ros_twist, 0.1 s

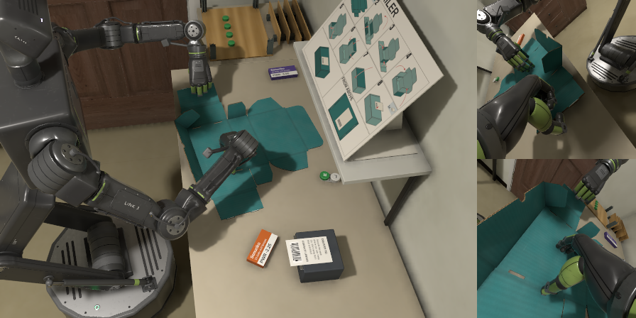R 494 -56 15, 1 1 -100, 4 100 1, 90, tips 15 -8 124, 21 99 125, 5 96 123, -12 100 122, -28 99 105. L 470 237 43, 0 6 -100, 18 98 6, 5, tips 17 -18 107, 19 -33 78, 6 -44 74, -10 -40 66, -21 -39 60. Base. Camera 204 -891 1184, 22 56 -80, 94 -33 2

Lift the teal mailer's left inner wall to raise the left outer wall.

right_twist: {linear: {x: 0.000, y: 0.000, z: 0.000}, angular: {x: 0.00, y: 0.00, z: 0.00}}
right_gripper: {position: 0.088}
right_thumb: {thumb_x: 0.000, thumb_y: 0.000, thumb_z: 0.000}
right_index: {index_x: 0.000, index_y: 0.000, index_z: 0.000}
right_middle: {middle_x: 0.000, middle_y: 0.000, middle_z: 0.000}
right_ring: {ring_x: 0.000, ring_y: 0.000, ring_z: 0.000}
right_little: {little_x: 0.000, little_y: 0.000, little_z: 0.000}
left_twist: {linear: {x: -0.005, y: -0.131, z: 0.166}, angular: {x: 0.00, y: 0.00, z: 0.00}}
left_gripper: {position: 0.004}
left_thumb: {thumb_x: 0.000, thumb_y: 0.000, thumb_z: 0.000}
left_index: {index_x: 0.000, index_y: 0.000, index_z: 0.000}
left_middle: {middle_x: 0.000, middle_y: 0.000, middle_z: 0.000}
left_ring: {ring_x: 0.000, ring_y: 0.000, ring_z: 0.000}
left_little: {little_x: 0.000, little_y: 0.000, little_z: 0.000}
cmd_vel: {linear: {x: 0.000, y: 0.000}, angular: {z: 0.00}}
